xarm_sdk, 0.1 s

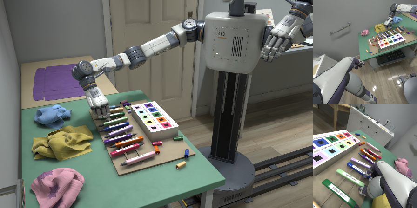R 640 -404 859, -13 9 -99, 54 84 0, 15, tips 15 26 125, 15 68 126, 6 44 74, -10 40 66, -21 39 59. L 412 212 1162, -19 -9 -98, -87 47 12, 96, tips 15 12 123, 21 -106 124, 4 -106 125, -13 -107 122, -28 -104 102. Base. Camera 1511 245 1456, -81 -38 -45, -42 91 0
right.set_servo_cartesian([640.3, -403.7, 858.7, 179.9, -9.0, 147.7])
right.set_gripper_position(133)
right.move_thumb(14.6, 25.7, 124.6)
right.move_index(15.2, 67.9, 125.6)
right.move_middle(6.3, 43.5, 74.0)
right.move_ring(-9.8, 39.9, 66.0)
right.move_little(-21.5, 39.1, 59.4)
left.set_servo_cartesian([411.7, 211.9, 1162.4, 172.7, -9.7, -117.1])
left.set_gripper_position(850)
left.move_thumb(15.0, 12.0, 123.1)
left.move_index(21.1, -105.6, 124.2)
left.move_middle(4.0, -106.2, 125.3)
left.move_ring(-12.5, -106.9, 121.5)
left.move_little(-28.1, -104.4, 102.2)
base.move(0.0, 0.0, 0.0)

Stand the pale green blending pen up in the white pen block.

right.set_servo_cartesian([640.4, -405.5, 855.2, 180.0, -10.0, 146.2])
right.set_gripper_position(135)
right.move_thumb(14.7, 25.6, 124.7)
right.move_index(14.7, 68.5, 125.6)
right.move_middle(5.9, 43.6, 73.2)
right.move_ring(-9.9, 40.0, 65.2)
right.move_little(-21.3, 39.1, 59.5)
left.set_servo_cartesian([411.7, 212.0, 1162.4, 172.7, -9.7, -117.1])
base.move(0.0, 0.1, 0.0)
